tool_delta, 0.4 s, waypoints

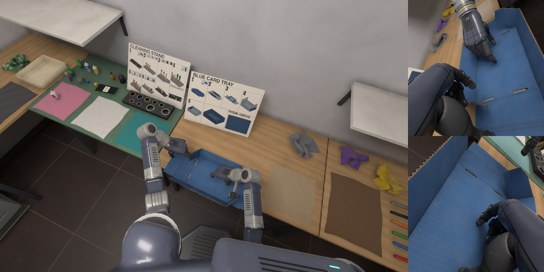R 132 988 305, 0 100 0, -87 0 49, 48, tips 13 4 123, 15 89 124, 6 43 74, -10 40 66, -21 39 60. L -72 893 393, 13 99 -1, -98 13 13, 51, tips 15 -2 125, 15 -93 126, 6 -43 74, -10 -40 66, -21 -39 59. Base. Camera 1004, 4 86 50, 100 -5 0

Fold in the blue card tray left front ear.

R500499509499500499485t499507501i500500499m500499500r500500500l500500499 L592509508522495479482t501487485i501515482m500500500r500500500l500500501 B500500500
